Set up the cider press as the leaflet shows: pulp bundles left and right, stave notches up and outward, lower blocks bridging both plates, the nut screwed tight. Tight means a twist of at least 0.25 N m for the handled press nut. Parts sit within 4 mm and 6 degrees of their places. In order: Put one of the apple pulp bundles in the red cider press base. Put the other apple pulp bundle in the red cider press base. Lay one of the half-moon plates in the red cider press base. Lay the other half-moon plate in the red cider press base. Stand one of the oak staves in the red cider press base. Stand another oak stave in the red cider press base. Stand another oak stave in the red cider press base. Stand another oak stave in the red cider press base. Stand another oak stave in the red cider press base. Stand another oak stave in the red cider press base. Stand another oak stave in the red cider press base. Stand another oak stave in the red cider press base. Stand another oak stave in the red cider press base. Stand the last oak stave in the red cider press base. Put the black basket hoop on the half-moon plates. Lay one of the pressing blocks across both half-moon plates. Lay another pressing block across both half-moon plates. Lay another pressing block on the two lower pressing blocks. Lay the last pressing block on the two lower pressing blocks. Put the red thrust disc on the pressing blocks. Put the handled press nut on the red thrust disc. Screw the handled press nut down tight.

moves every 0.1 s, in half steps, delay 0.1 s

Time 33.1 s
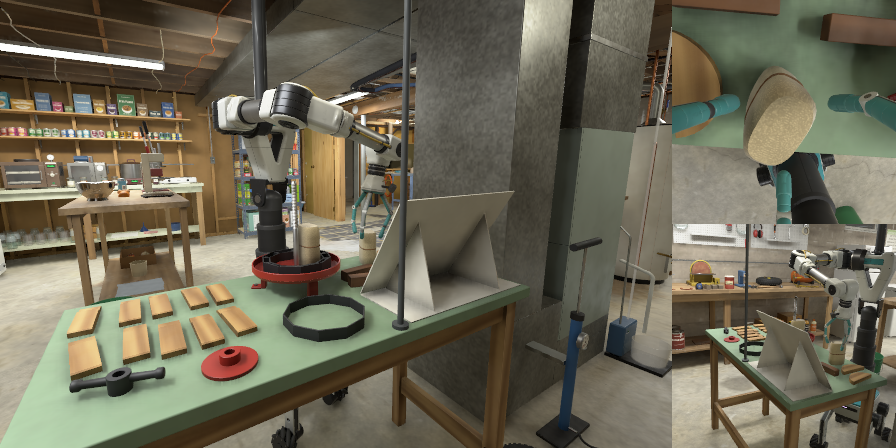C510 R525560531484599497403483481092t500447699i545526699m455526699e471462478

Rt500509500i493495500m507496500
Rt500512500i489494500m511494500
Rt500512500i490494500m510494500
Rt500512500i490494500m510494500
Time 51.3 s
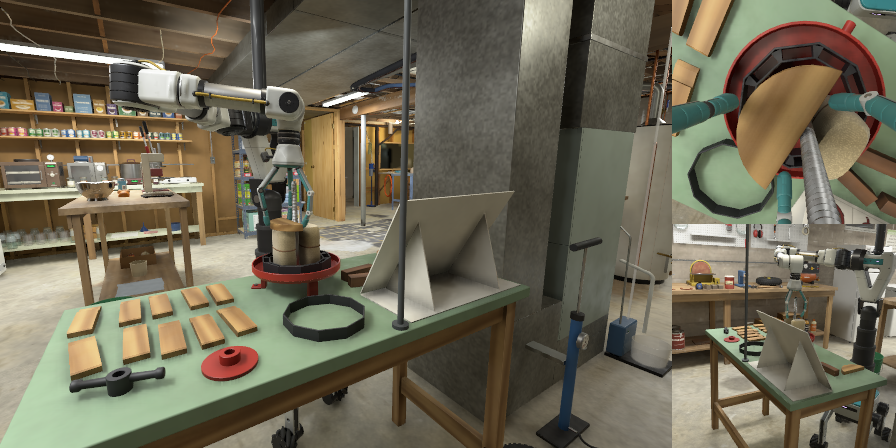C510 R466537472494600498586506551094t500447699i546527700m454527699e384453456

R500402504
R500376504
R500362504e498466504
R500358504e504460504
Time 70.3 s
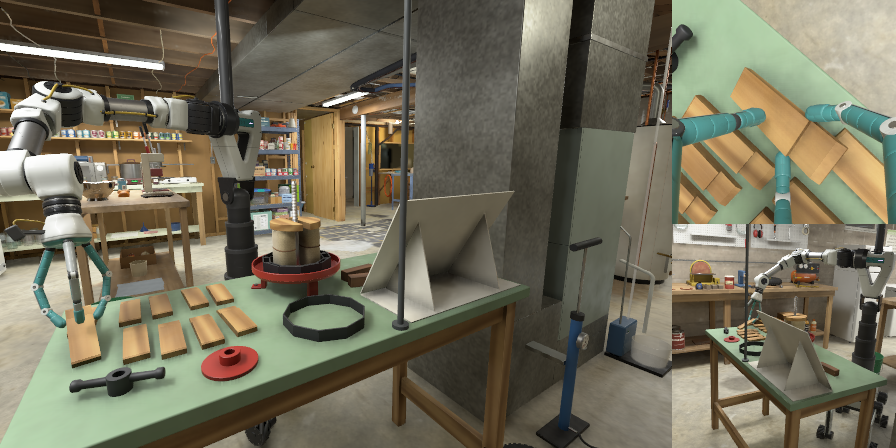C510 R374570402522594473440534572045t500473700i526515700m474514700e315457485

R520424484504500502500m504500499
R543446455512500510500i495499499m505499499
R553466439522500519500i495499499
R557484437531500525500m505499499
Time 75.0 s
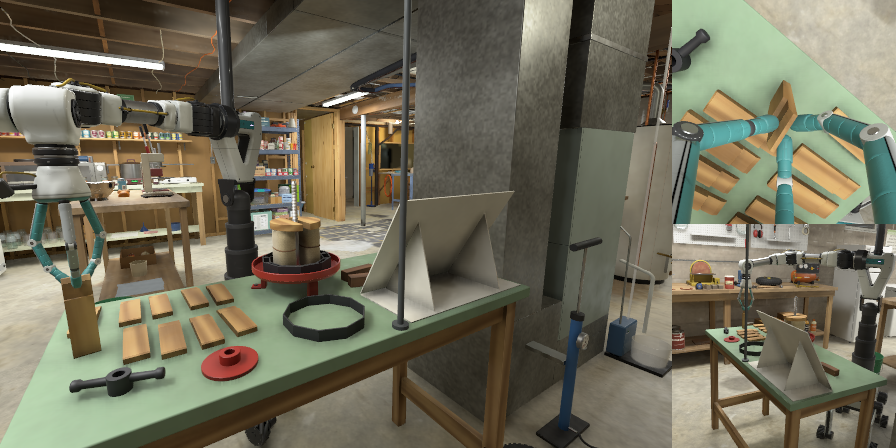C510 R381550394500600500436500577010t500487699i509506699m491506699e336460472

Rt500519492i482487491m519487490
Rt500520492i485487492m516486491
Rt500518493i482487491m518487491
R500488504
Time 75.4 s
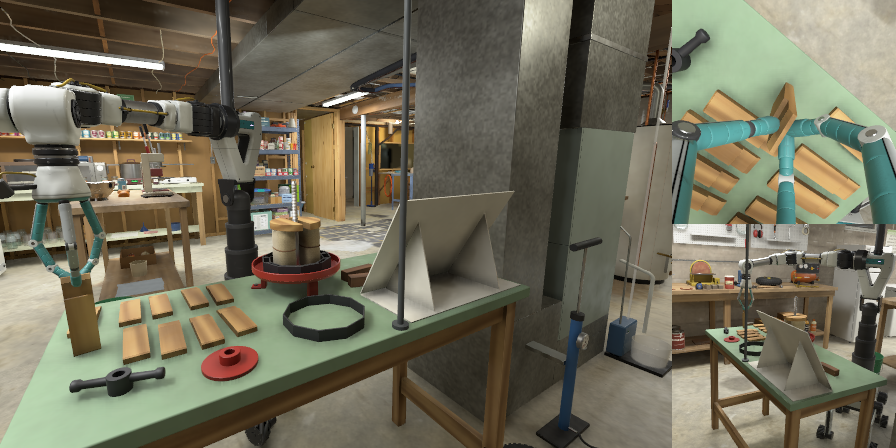C510 R381550394500600500436500577003t500489698i504505697m496505697e336460472

R500474504
R500460504
R498452504
R498458504
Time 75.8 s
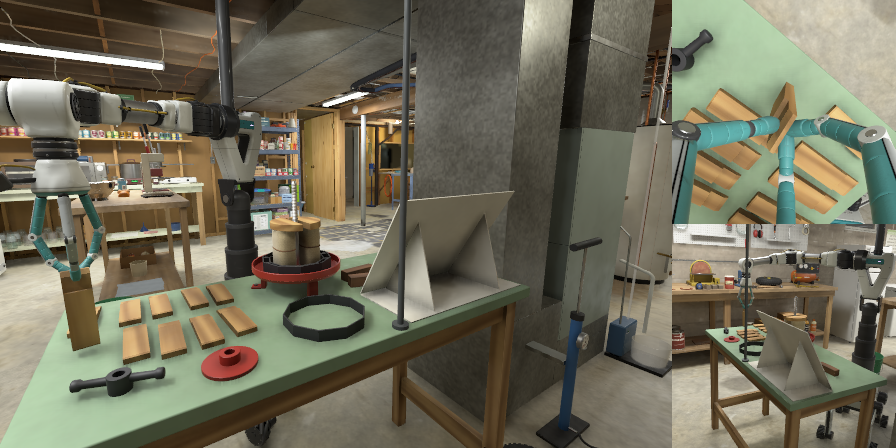C510 R381546394500600500436500577003t500489698i504505697m496505697e336460472

hold
hold
hold
hold
R516490510
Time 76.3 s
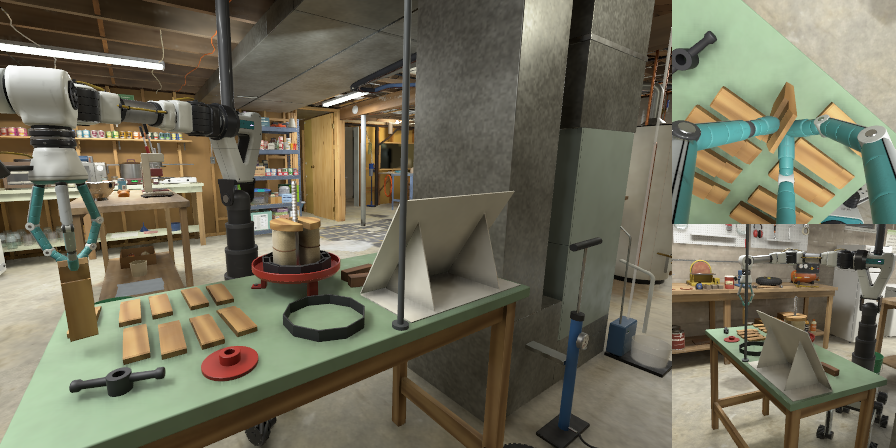C510 R381543394500600500436500577003t500489698i504505697m496505697e335459472

R538484519500498500500
R575476534500496500500
R605470544500492500500
R629466555502484502500
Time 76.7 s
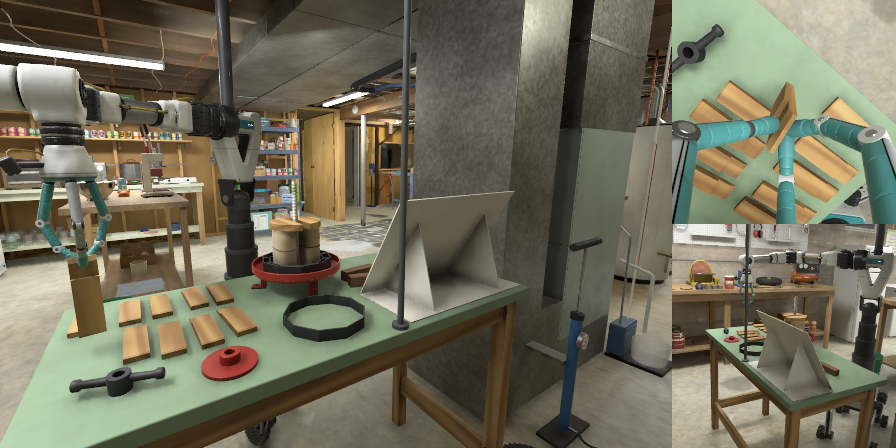C510 R386541396500600500435500576003t500489698i504505697m496505697e336459472

R641466561502476502500
R647466563504470502500
R647468563504466504500e587494472
R647468565506464504500e597490474
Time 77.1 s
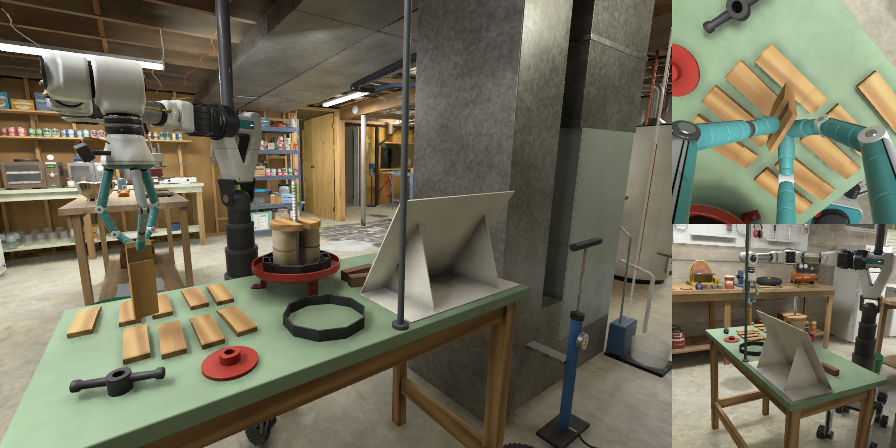C510 R408536405499600501427499568003t500489698i504505697m496505697e345459468

R646470567504462502500
R646470569506462502500
R644472571504462502500
R644470573506464502500
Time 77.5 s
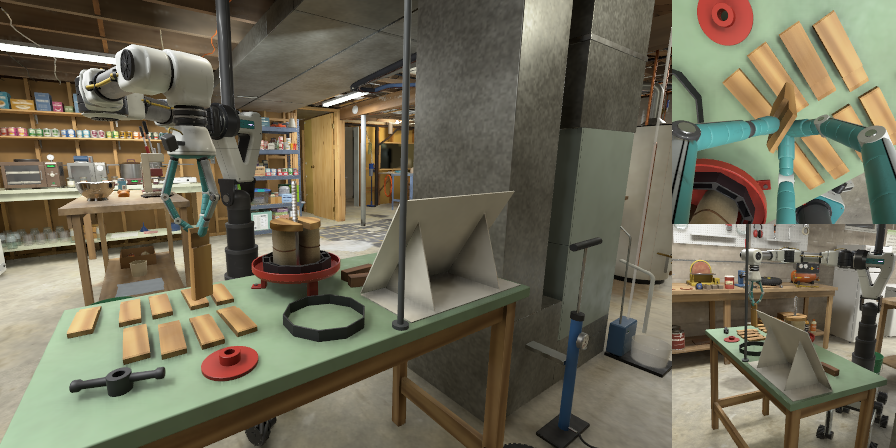C510 R432532416497600503414496551003t500489698i504505697m496505697e360457464

R642472575504462502500
R638470579506464500500
R636472583504462500500
R634472589506464500500
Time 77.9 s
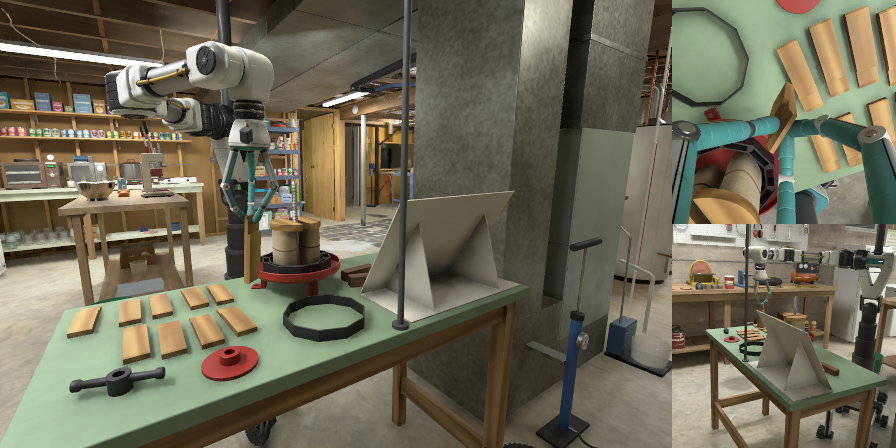C510 R456527428494600505405493531003t500489698i504505697m496505697e379456463

R630474595506462500500
R626474603506462500500
R619478609506462500500e611488529
R611482617506464500500
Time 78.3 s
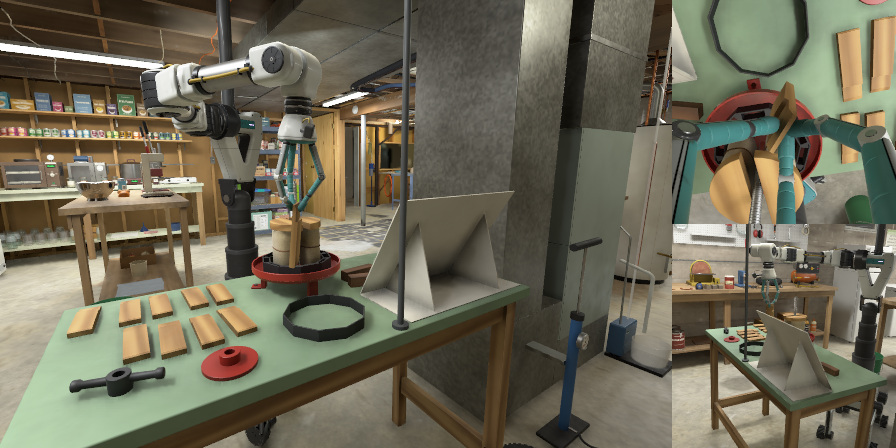C510 R478524443492599507401492510003t500489698i504505697m496505697e399455466

R601486624506464500500
R587492632506466500500
R571498632506468500500
R543506615504476500500
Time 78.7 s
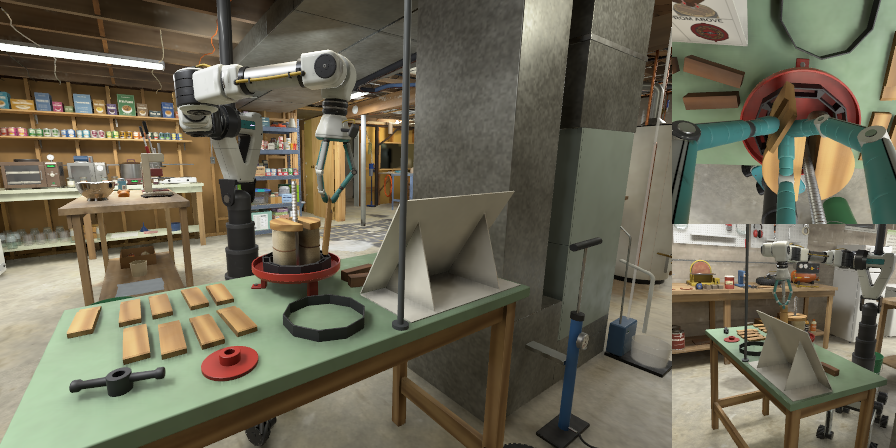C510 R496521462490599509401491489003t500489698i504505697m496505697e415453471

R516510588504484498500
R483512550
R460514519
R454512501
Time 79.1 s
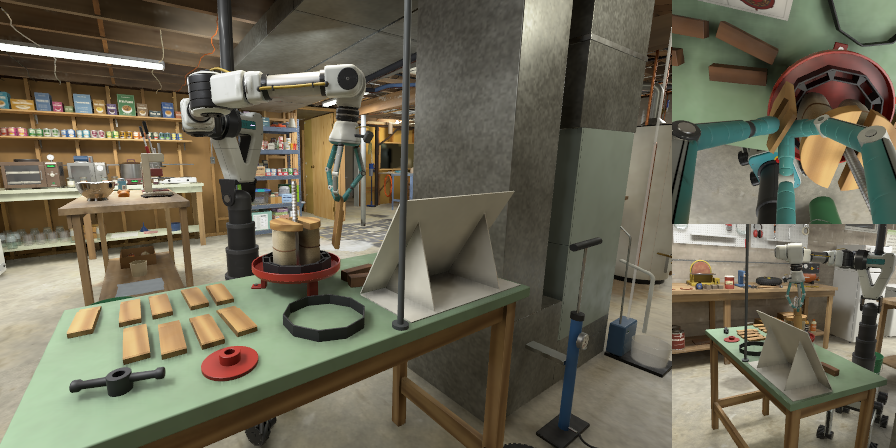C510 R501523478489599509403492477003t500489698i504505697m496505697e419455473

R462510497
R478504499
R490500502500500502500
hold
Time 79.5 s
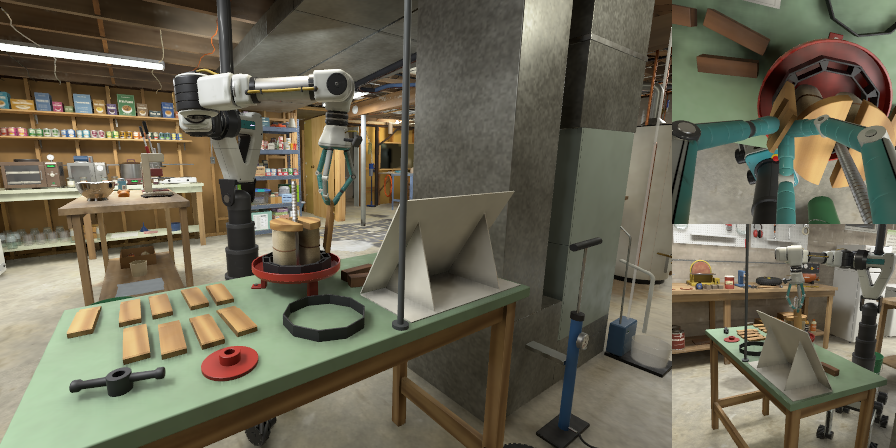C510 R494525478490599510403492477003t500489698i504505697m496505697e413456470

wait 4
R500496502
hold
hold
hold
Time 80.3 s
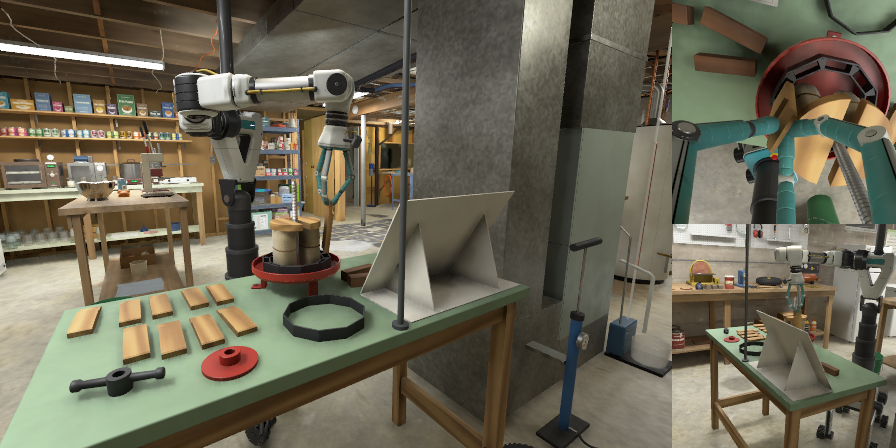C510 R494525478489599510403491477003t500489698i504505697m496505697e413456470

R500500502
R500504502502500502500
R500510502
R500512502
R504508504
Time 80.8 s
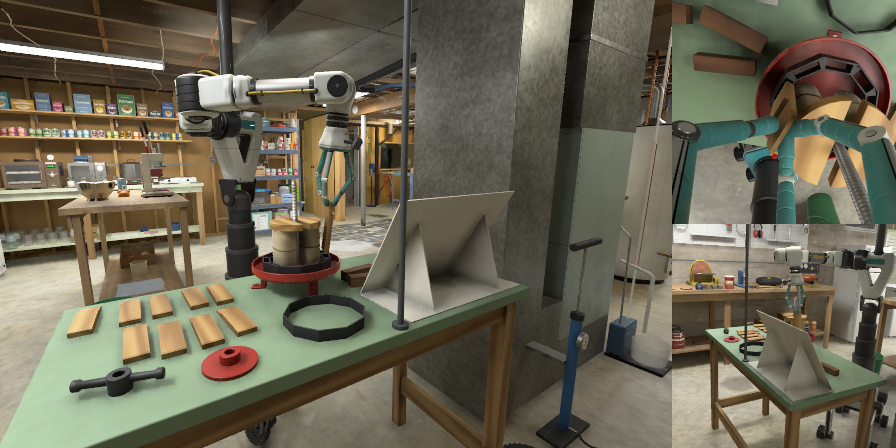C510 R494527478488599511403491477003t500489698i504505697m496505697e413456471

R506504504
R506504506
R502506502
R496504494500500496500
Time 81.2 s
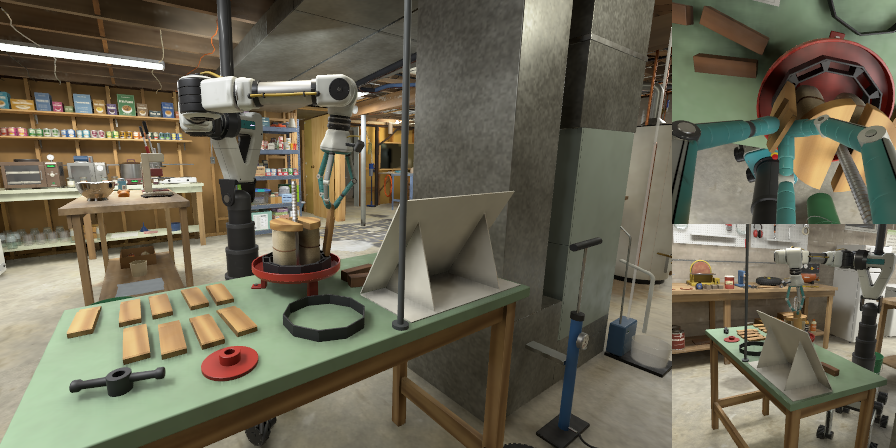C510 R495528478488599511403491477003t500489698i504505697m496505697e415457471

R492502488500500494500
R486502494496500490500
R480506506494500488500
R474510519488500484500
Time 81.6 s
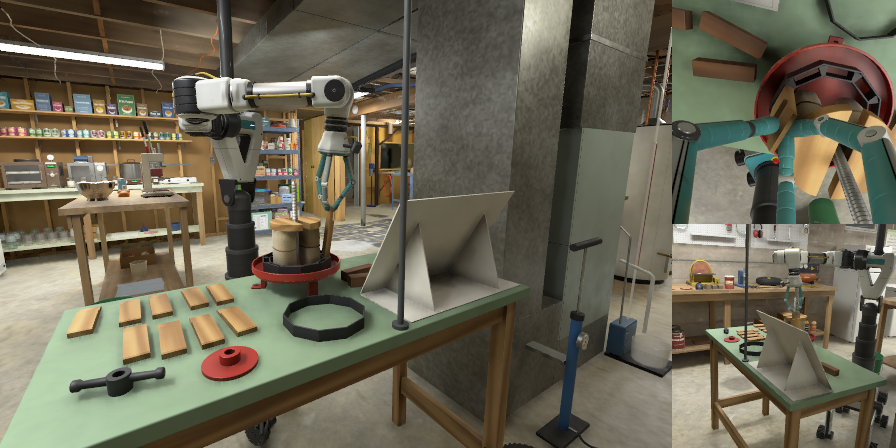C510 R494529476491599510403494477003t500489698i504505697m496505697e412458470

R469512527486500482500
R471514527488500484500
R479514526490500488500
hold
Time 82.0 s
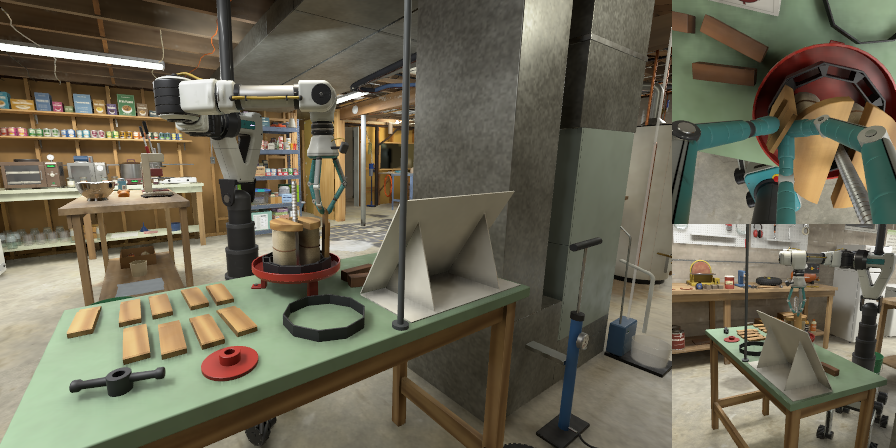C510 R490532479501600503403502477003t500489698i504505697m496505697e402459467

R496504510
hold
hold
hold
R500500504
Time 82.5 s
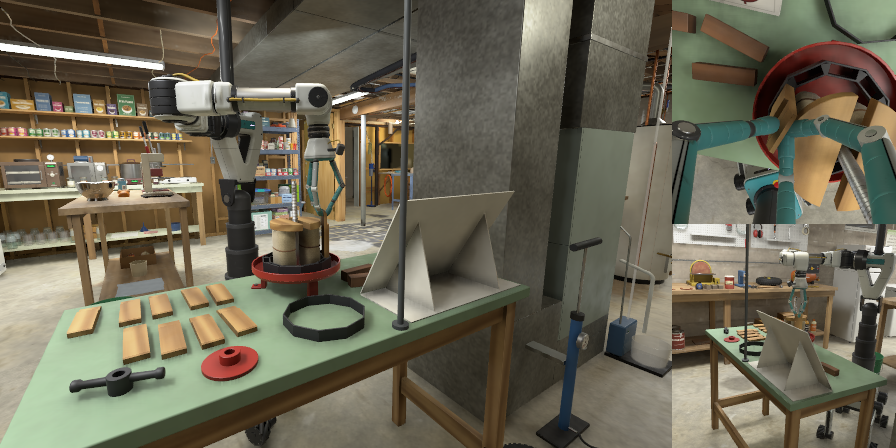C510 R490533480503600502403503477003t500489698i504505697m496505697e400459466

R500504504t500514495i486490493m514490493
Rt500505498i495497498m505497498
R498502502t500499500i501500500m499500500
Rt500499500i501500500m499500500
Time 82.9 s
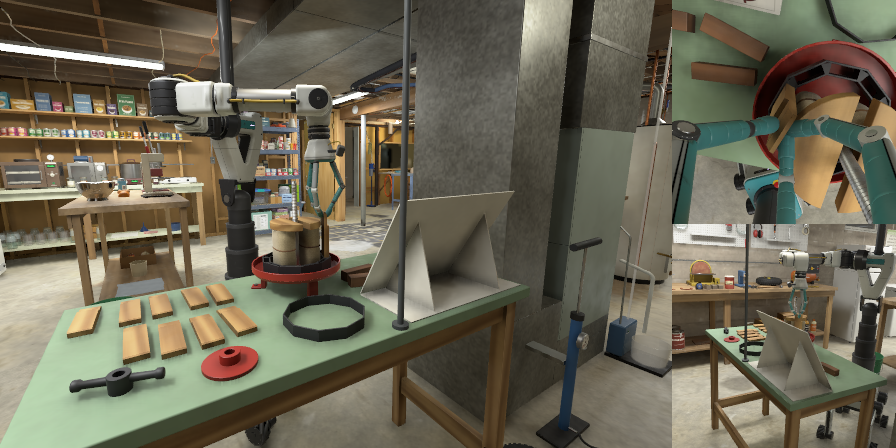C510 R490534480503600502403503477005t500488698i505506697m495506697e400459466

Rt500499500i502501500m499501500
Rt500498500i502501500m498501500
hold
Ri503501500m496501500
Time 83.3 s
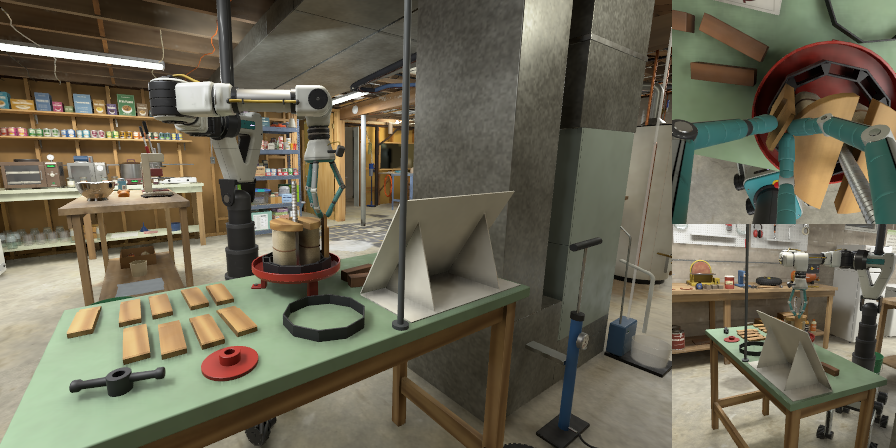C510 R490534480503600502403503477010t500486698i507507697m493507697e400459466

Ri505501501m495501501
Rt500499501i506501502m494501502
R500496504t500498501
R502488504i503501501m497501501
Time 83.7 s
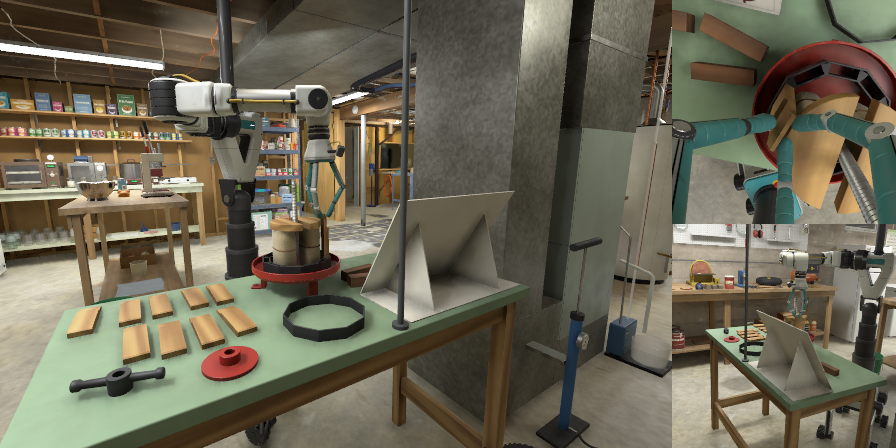C510 R490534480503600502403503477018t500484699i513508699m487508699e400459466

R506476504t500497500i504502500m496502500
R514456502500502500500t500492500i507504500m493504500
R520438494498506500500t500497500i503501500m497501500
R517418476496512498500t500494500i505503500m495503500
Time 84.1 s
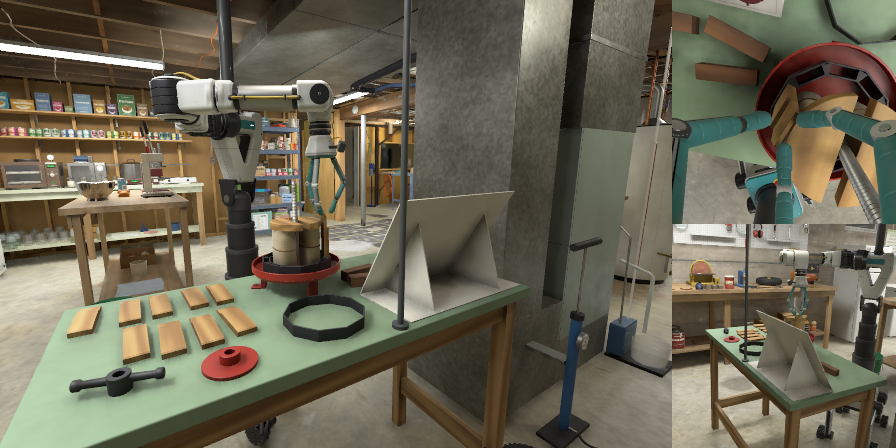C510 R491530480503600502403503477030t500478699i518511699m482511699e400459466

R503408454494520498500t500491500i509505500m492505500
R478410427494528496500t500485500i513507500m487507500
R450420407494534496500m490506500
R422444398492536496500i505503500e416478484
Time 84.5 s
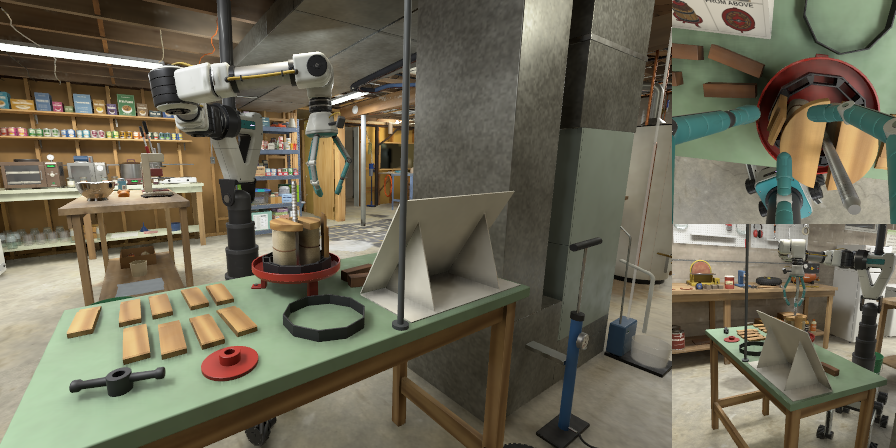C510 R491516472504600499401504489055t500465699i529517699m471517699e401453466

R402468398492536496500m498501500e398490484
R384494409492536496500e382502487
R374516419492536494500e368516489
R368532431492536494500e362522499
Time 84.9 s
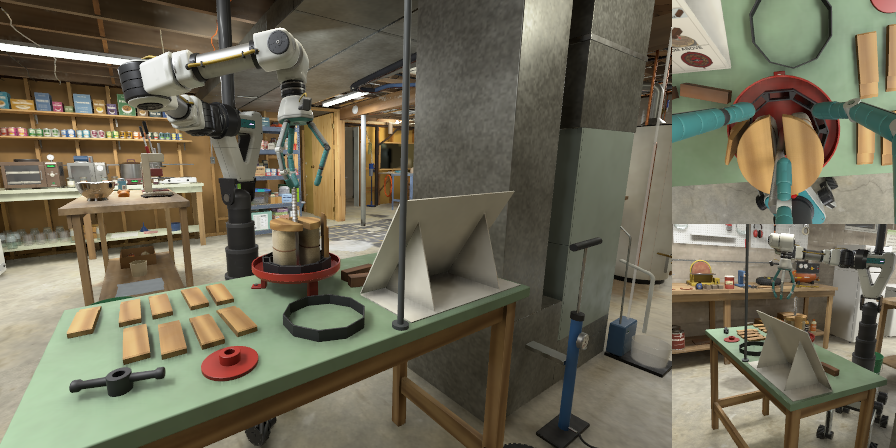C510 R475511454506600494401507510061t500463699i532518699m468519699e385451464

R363538441494536492500e356522507
R359544451494536494500
R357548459494536492500
R357552467494534492500
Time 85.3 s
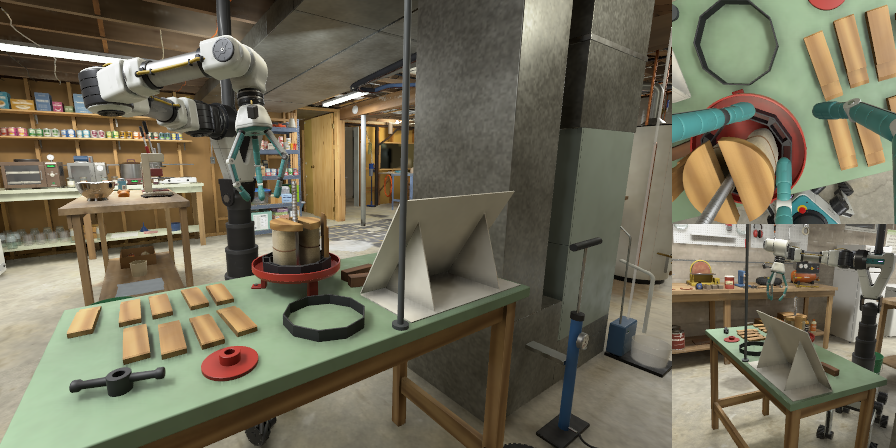C510 R453518443509599488405512530061t500463699i532518699m468519699e361454464

R357554471494534492500
R357554477496536492500
R354556479496536492500
R354558483496536490500
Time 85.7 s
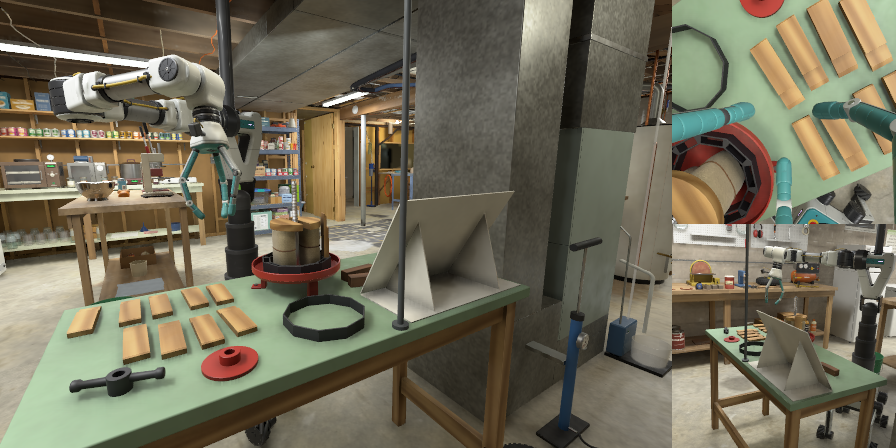C510 R429528438511598483414518548061t500463699i532518699m468519699e337457471

R354560485494534490500e374508579
R356562489494534488500e382510587
R358562489496534488500e390510591
R358566493496536488500e404508592
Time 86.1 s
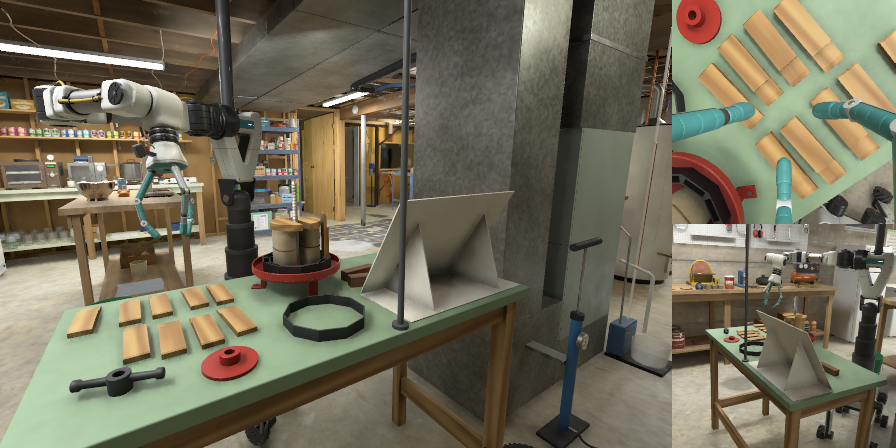C510 R405538434514597478427525563061t500463699i532518699m468519699e316459484

R358568493496536488500e416504590
R360574495496534488500e424508590
R364574495496532488500e434512586
R368584495496526488500
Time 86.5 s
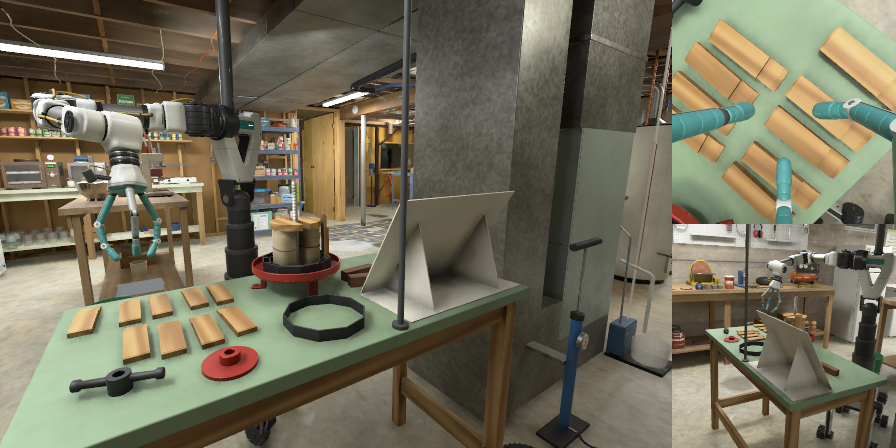C510 R382550432515595473443531576061t500463699i532518699m468519699e301460499

R376592493498520492500
R392598491498514494500e475524541
R410594492e487526522
R436578495
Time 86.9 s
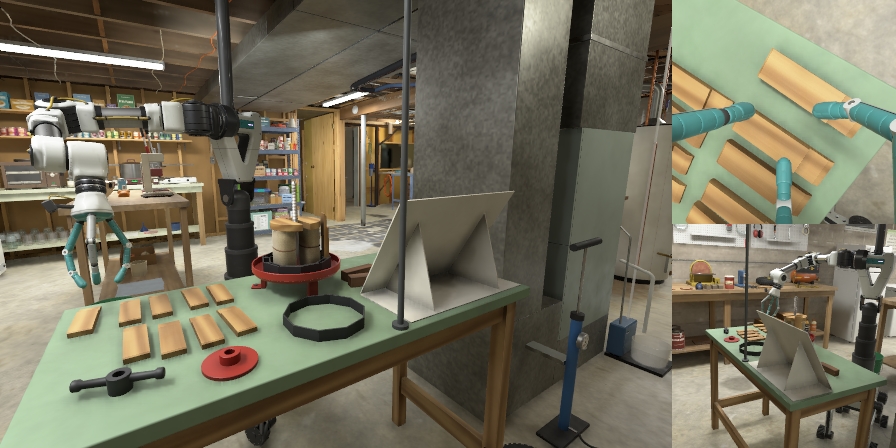C510 R362566430517594471453534582061t500463699i532518699m468519699e293462511

R460556497
R482532498
hold
hold
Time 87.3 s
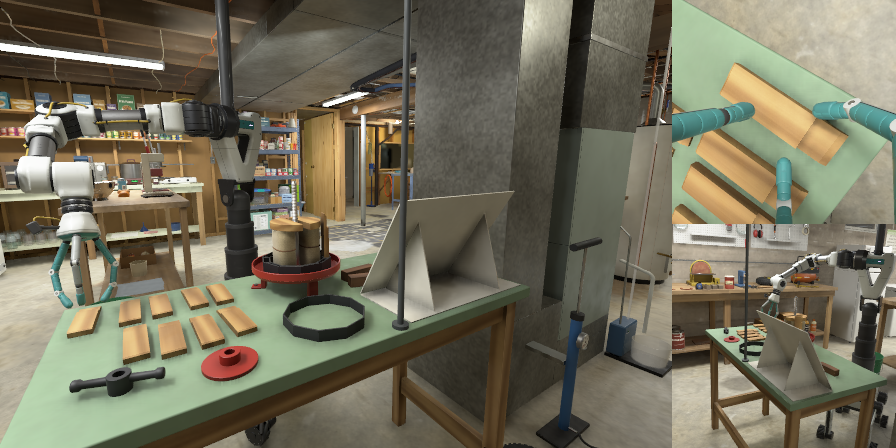C510 R355575429517594470454535582061t500463699i532518699m468519699e292464513

hold
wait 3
R504496502
R506496502
hold
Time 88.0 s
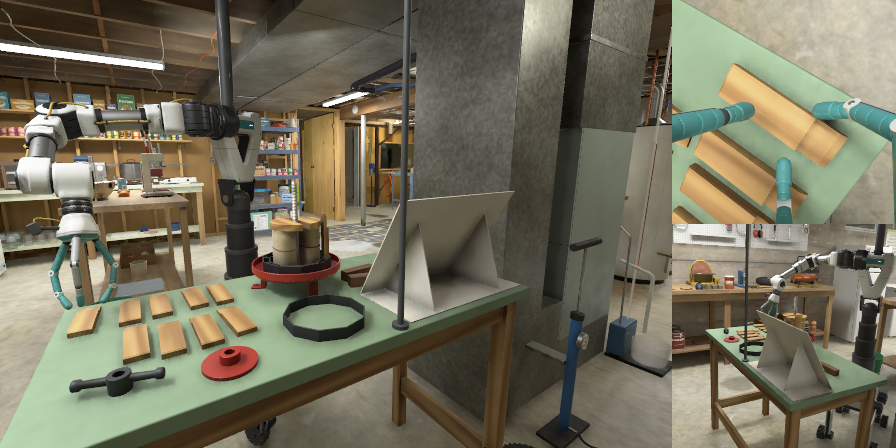C510 R355575429517594470454535582061t500463699i532518699m468519699e292464512

R504498502
hold
hold
R502510502
R502522502
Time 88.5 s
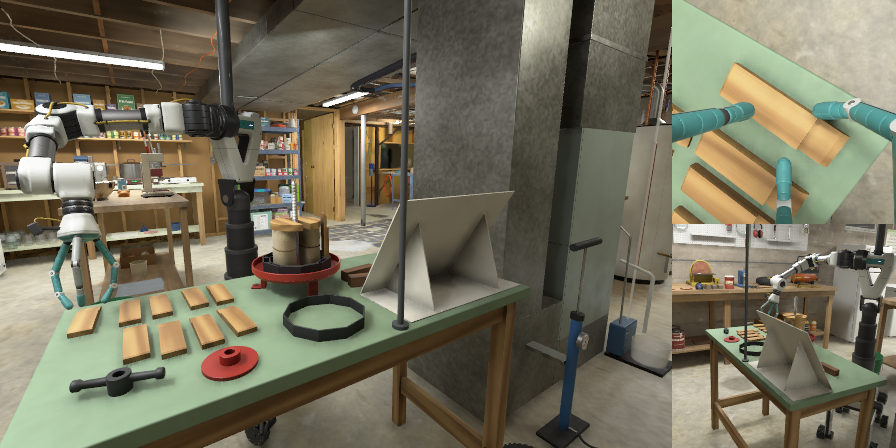C510 R355575429517594470454534582061t500463699i532518699m468519699e292464512

R500532502e512522484
R500532500e510520486
R500522502500500502500e506518492
Rt500502500i498499500m502499500e506512492
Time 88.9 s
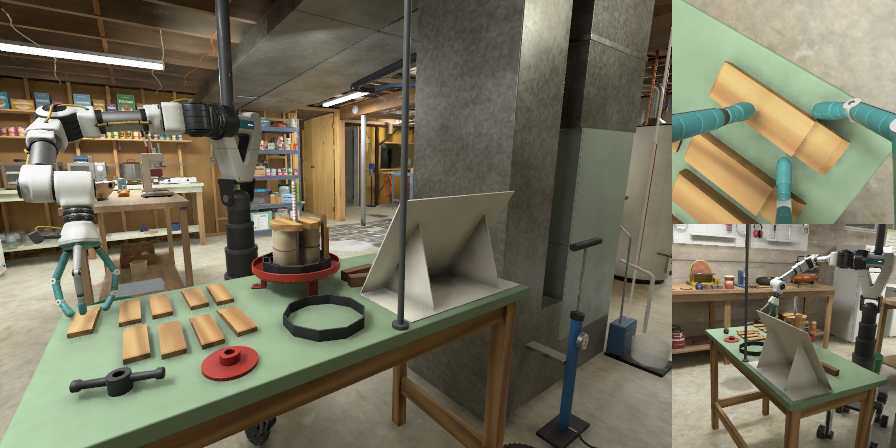C510 R355581429517594470454534582061t500463699i532518699m468519699e293466511

R502502502t500508500i493496500m504498500
R502500502500500500500t500510500i496498500m504498500
Rt500505500i496498500m504498500
Rt500503500i497498500m504498500
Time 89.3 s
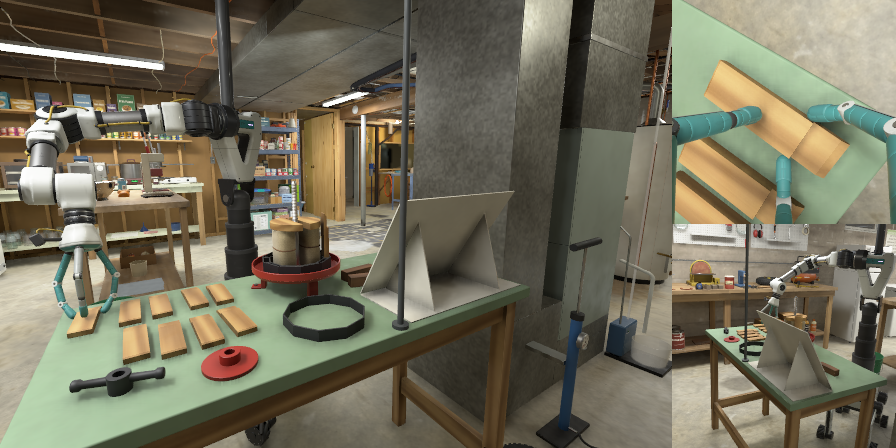C510 R355582429516594470454534582049t500471699i527516699m471516699e294467510

Rm504498500
Rt500501500i499499500m501500500
Rt500504499i494497499m506497499
R500494502t500504499
R498478506t500505499i493496498m508496498
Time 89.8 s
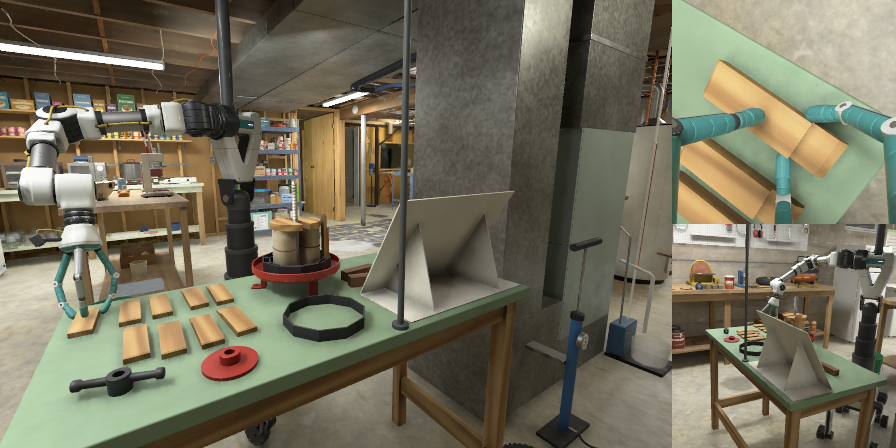C510 R355582429517594470454534582043t500475699i525514699m474514699e294467510

R496454512
R496424516t500496501i498501500m503501500
R496400514i498502501
R508394492i497502501m504501501e492480514
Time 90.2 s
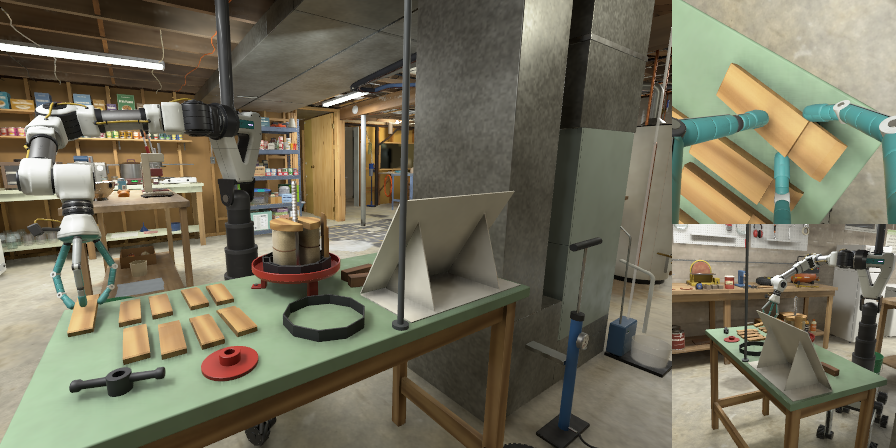C510 R354574430517594470454534582043t500475699i526513699m474513699e292465513

R521402466502500502500
R535426441510500506500m505499500
R544452425522500513500i495500499
R548476421534500519500m505499499
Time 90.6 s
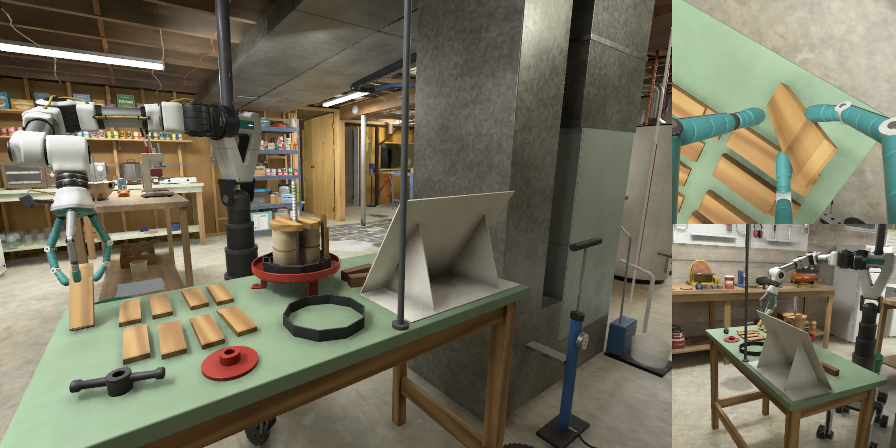C510 R357559425515595473453531583045t500473699i526515701m474514700e292461513

R546492427541500523500i494499499m505499499
R539500441540500521500i494499498m506499498
R531502457532500519500i494498498
R519502476518500512500i493498498
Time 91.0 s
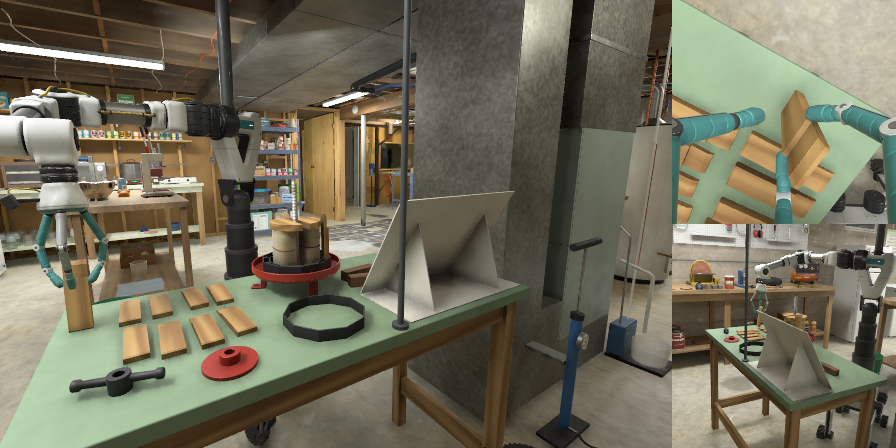C510 R363558414504600495451507587044t500473699i526515700m475514700e308459491

R508500492m506499499
Ri492499499
Rm507499499
Ri491498499
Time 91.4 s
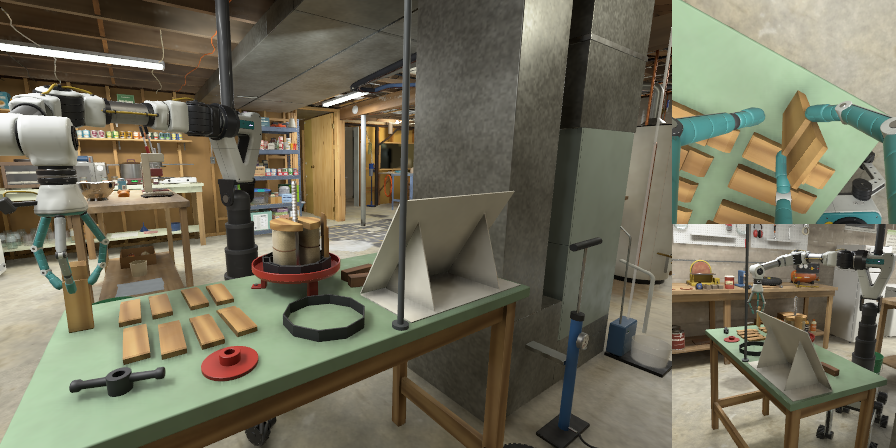C510 R365558412500600500451500587044t500473699i526514699m475514699e316459484

hold
R502500498
R508506488i490498498m508499499
R515508478
R517508472
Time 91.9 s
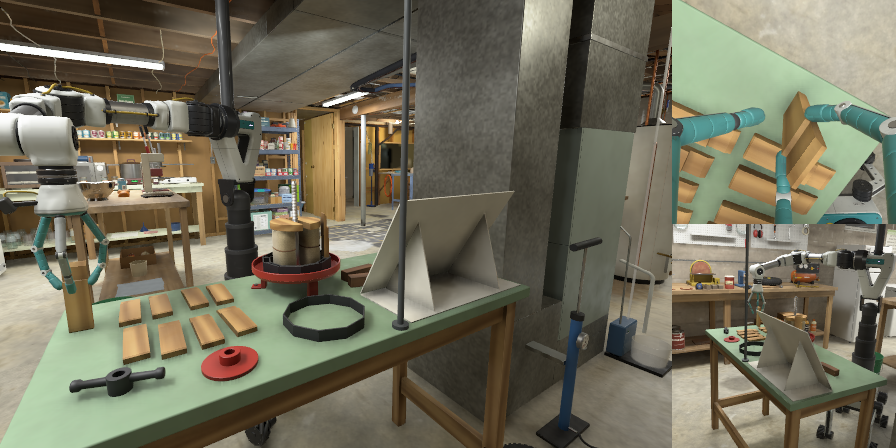C510 R365559412500600500451500587044t500473699i526514700m475514699e317459483

R515504476i490498498m509499499
Ri489499498
R504500496t500493500i495502499m503503499
R502500500t500488500i501506499m497506499
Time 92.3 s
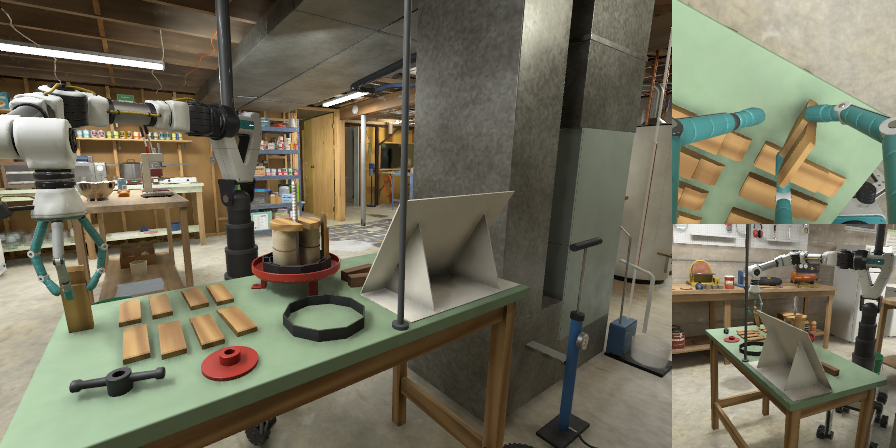C510 R367560407500600500451500587043t500473699i525514699m475514700e321460480

R502498502i503507499m496507499
R500494504i504505499m496505499
R496486510t500508500i501498500m499498500
R487476522500502498500t500502500i499496500m502495500
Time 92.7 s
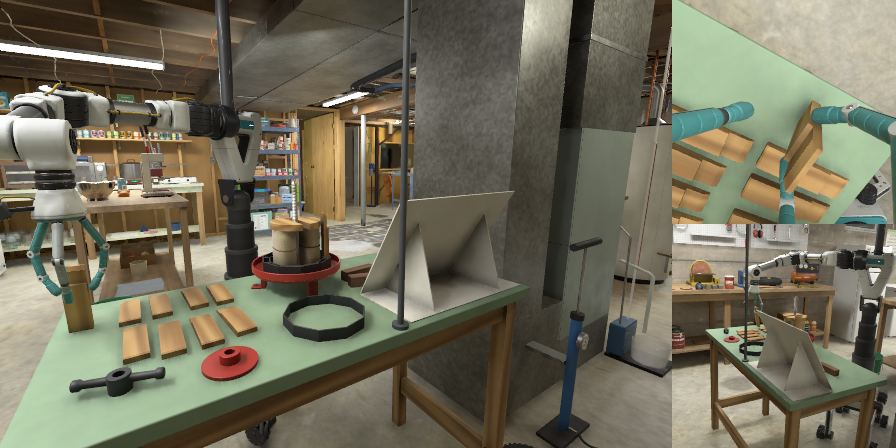C510 R368560407500600500451500587060t500461699i528520699m471521699e322460480

R481466534t500507498i490491498m511491498
R475456543t500502500i499498501m502498500e457502531
R473454547t500499501i498498502m502498501e455504535
R475456545t500503500i497498500m504497500
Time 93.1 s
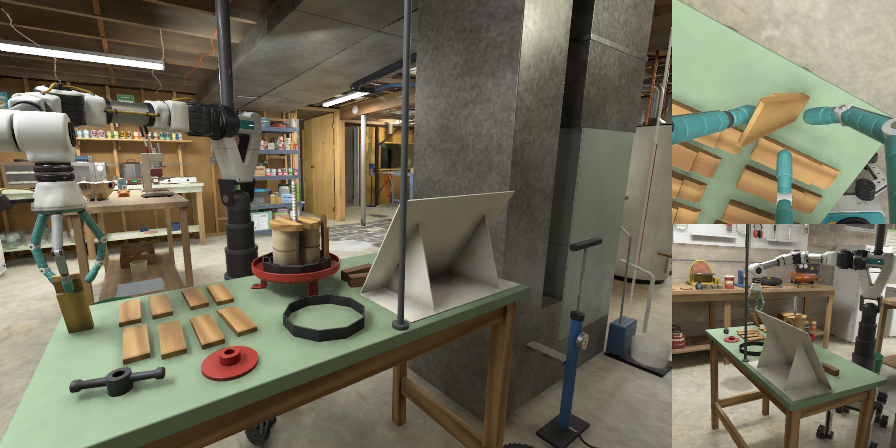C510 R365556411500600500452500588043t500469698i523513698m477514698e316459484

R479466536t500513497i484491495m516490496
Rt500505500i499500500m500500501
R496490510t500499501i502501501m498502501
Rt500496502i509505503m491505502
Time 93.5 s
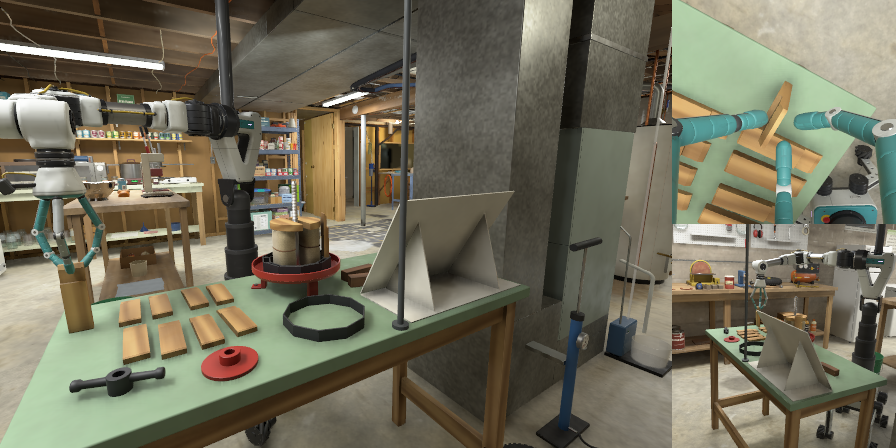C510 R362550417500600500452501588025t500477697i515509696m485508697e310459489

Rt500504501i496498501m505497501
Rt500511501i491495501m509495501
Rt500512500i490494500m510494500
Rt500513500i491495500
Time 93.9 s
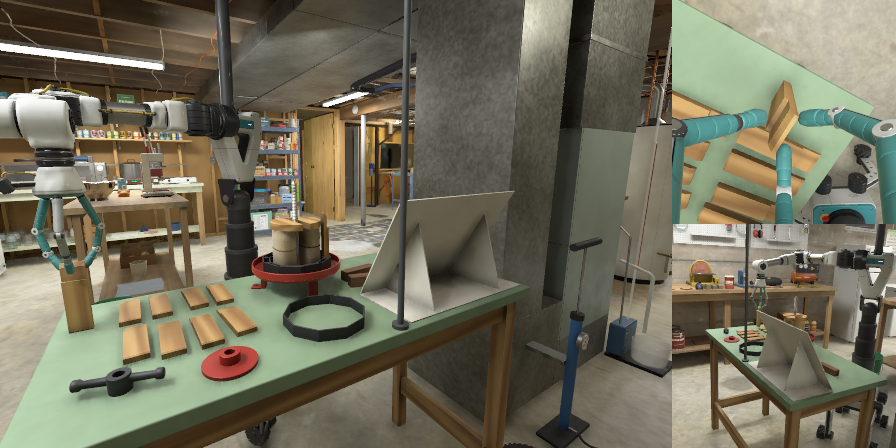C510 R361550417500600500452500588027t500478700i517510700m484509700e310459489

Rt500506500i496497500m505497500
Rt500501500i500499500m501500500
Rt500507497i492494496m510494496
Rt500515494i483489492m516490492
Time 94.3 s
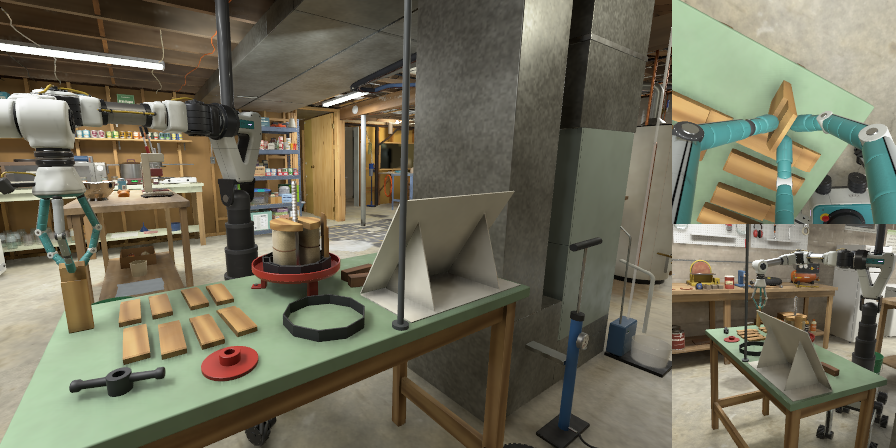C510 R361550417500600500452500588012t500487700i510506700m490507700e310459489

Rt500520491i477486488m521486489
Rt500521491i482486490m516486491
R500488504t500521492i482485491m516485492
R500474504t500520492i480486490m520486490
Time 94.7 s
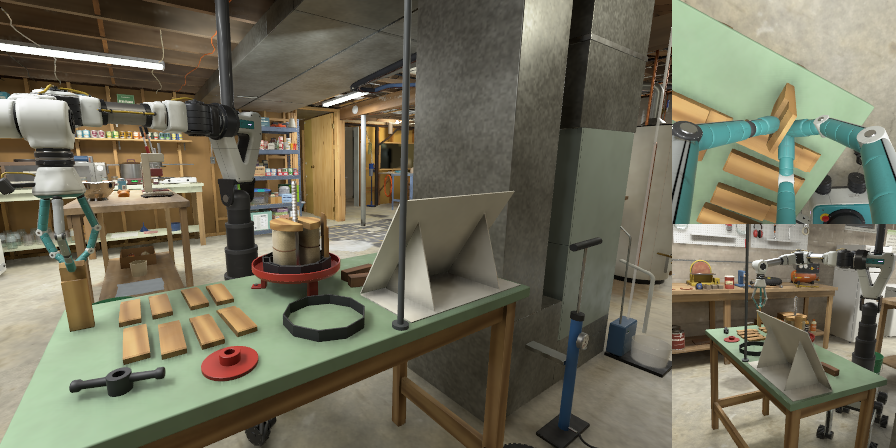C510 R361550417500600500452500588003t500489698i504505697m496505697e310459489

R500460504
R500454504
R502460504
R502474502
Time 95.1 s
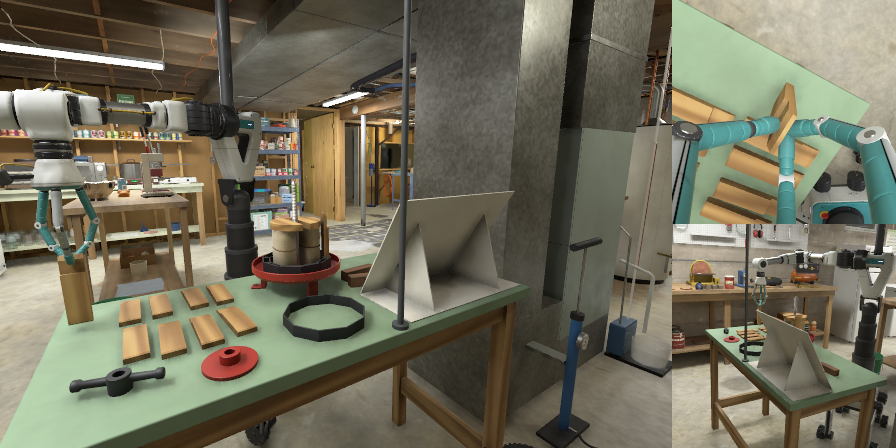C510 R361545417500600500452500588003t500489698i504505697m496505697e309459490

R502486502
hold
hold
hold
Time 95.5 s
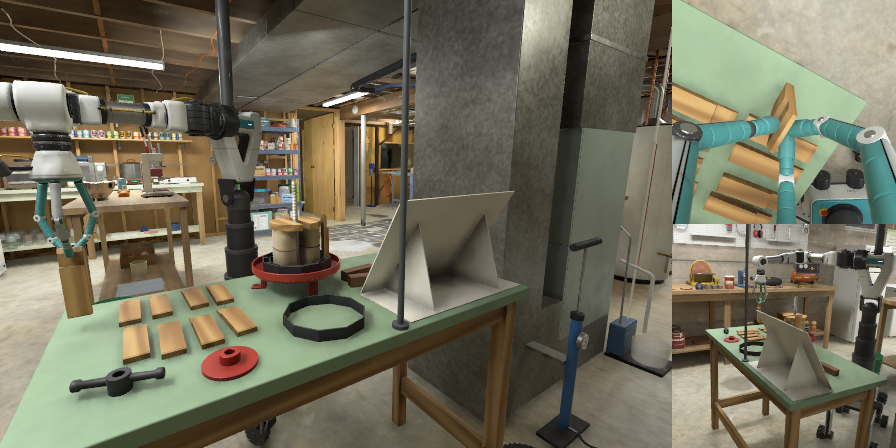C510 R361543417500600500452500588003t500489698i504505697m496505697e309458490

hold
hold
R498498504
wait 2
R518492506500498500500
R542488511502494502500
R582480518502490502500
